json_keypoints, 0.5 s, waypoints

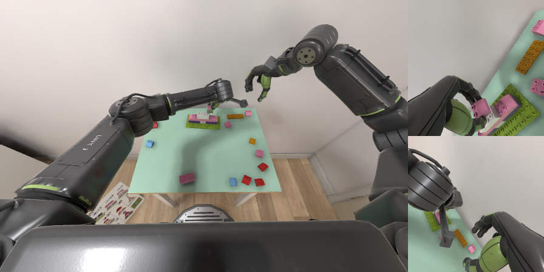R 525 -205 1011, 0 0 -100, 91 41 0, 49, tips 15 15 124, 24 79 125, 6 79 126, -10 40 66, -21 39 59. L 605 -43 861, 8 33 -94, -98 18 -2, 26, tips 15 -25 124, 24 -66 125, 7 -66 125, -10 -43 56, -22 -42 50. Base. Head -1 55. Camera 96 -4 1346, 57 -1 -82, -2 -100 0
{"right": {"points": [525.7, -204.8, 1131.1, 493.7, -219.7, 1011.3, 556.9, -190.9, 1011.0], "thumb": [15.5, 14.5, 124.4], "index": [24.1, 79.2, 125.1], "middle": [5.9, 78.9, 125.6], "ring": [-10.1, 40.0, 65.9], "little": [-21.3, 39.5, 59.3]}, "left": {"points": [595.4, -82.4, 973.6, 582.6, -38.4, 860.3, 627.8, -46.7, 861.3], "thumb": [15.3, -25.1, 124.4], "index": [23.6, -66.2, 125.5], "middle": [6.5, -66.2, 124.9], "ring": [-9.8, -43.4, 55.6], "little": [-21.9, -41.9, 50.4]}, "base": [0.0, 0.0, 0.000], "head": [-0.016, 0.960]}

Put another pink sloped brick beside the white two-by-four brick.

{"right": {"points": [525.7, -203.7, 1131.3, 493.7, -218.7, 1011.5, 557.1, -189.9, 1011.2], "thumb": [15.4, 14.7, 124.4], "index": [24.2, 79.3, 125.1], "middle": [5.8, 78.9, 125.6], "ring": [-10.2, 40.2, 65.5], "little": [-21.6, 39.5, 58.6]}, "left": {"points": [593.3, -103.9, 936.0, 585.6, -61.3, 823.0, 616.4, -64.5, 823.9], "thumb": [17.4, -44.3, 119.4], "index": [22.2, -56.3, 122.7], "middle": [5.8, -58.2, 122.0], "ring": [-10.0, -42.8, 55.9], "little": [-21.2, -41.1, 51.1]}, "base": [-0.1, 0.0, 0.000], "head": [-0.019, 0.958]}
